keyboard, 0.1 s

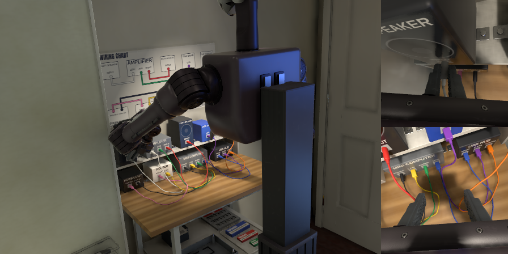R 102 502 1550, -20 83 53, 94 0 35, 60. L -325 536 1420, -61 75 26, 75 44 50, 11. Base. Camera 1565, -2 27 96, 100 7 0

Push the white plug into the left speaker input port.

L> d1 f1 s2 x10
